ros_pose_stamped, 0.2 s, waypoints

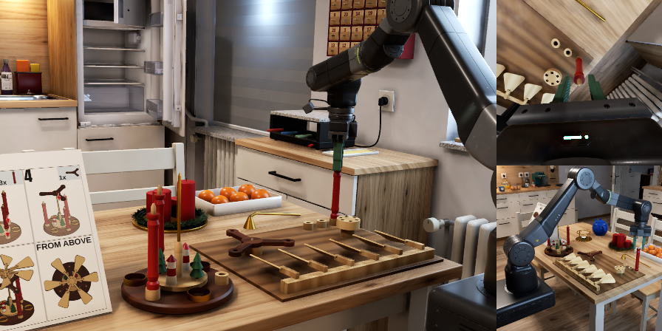R 694 -146 171, 0 0 -100, 67 -74 0, 35. Base. Camera -440 918 449, 81 -56 -18, -56 -83 3
pose: {position: {x: 0.6942, y: -0.1461, z: 0.1709}, orientation: {x: 0.934, y: 0.357, z: 0.001, w: 0.000}}
gripper: {position: 0.0346}
base: {forward: 0.0000, left: 0.0000, turn_left: 0.000}

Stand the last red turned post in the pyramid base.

pose: {position: {x: 0.6946, y: -0.1463, z: 0.1298}, orientation: {x: 0.934, y: 0.356, z: 0.001, w: -0.005}}
gripper: {position: 0.0315}
base: {forward: 0.0001, left: 0.0003, turn_left: 0.000}
